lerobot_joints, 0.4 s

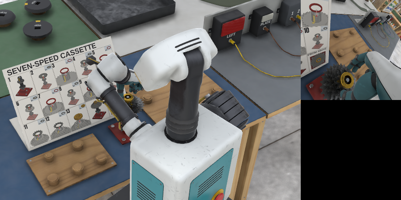R joints 30 1 87 -37 -103 64, 507 -339 168, 0 -1 -100, 22 -97 1, 52, tips 15 13 124, 24 80 125, 7 81 125, -10 41 65, -22 39 60. Torso joints 430. Base. Camera -472 590 1296, 52 -56 -65, -71 -70 3
{"j1.pos": 29.7, "j2.pos": 0.9, "j3.pos": 86.9, "j4.pos": -37.0, "j5.pos": -103.4, "j6.pos": 63.5, "grip.pos": 54, "thumb_x.pos": 14.8, "thumb_y.pos": 13.5, "thumb_z.pos": 124.5, "index_x.pos": 23.8, "index_y.pos": 80.4, "index_z.pos": 125.2, "middle_x.pos": 6.7, "middle_y.pos": 80.6, "middle_z.pos": 125.0, "ring_x.pos": -9.9, "ring_y.pos": 40.6, "ring_z.pos": 65.5, "little_x.pos": -21.5, "little_y.pos": 38.7, "little_z.pos": 59.5, "t1.pos": 429.7, "forward.pos": 0.0, "left.pos": 0.0, "turn_left.pos": 0.0}

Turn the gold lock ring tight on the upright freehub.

{"j1.pos": 30.0, "j2.pos": 1.6, "j3.pos": 97.8, "j4.pos": -35.4, "j5.pos": -108.3, "j6.pos": 51.2, "grip.pos": 64, "thumb_x.pos": 14.9, "thumb_y.pos": 8.4, "thumb_z.pos": 124.5, "index_x.pos": 23.8, "index_y.pos": 85.7, "index_z.pos": 125.1, "middle_x.pos": 6.6, "middle_y.pos": 85.2, "middle_z.pos": 125.0, "ring_x.pos": -9.9, "ring_y.pos": 40.6, "ring_z.pos": 65.6, "little_x.pos": -21.0, "little_y.pos": 38.9, "little_z.pos": 59.3, "t1.pos": 429.7, "forward.pos": 0.0, "left.pos": 0.1, "turn_left.pos": 0.0}
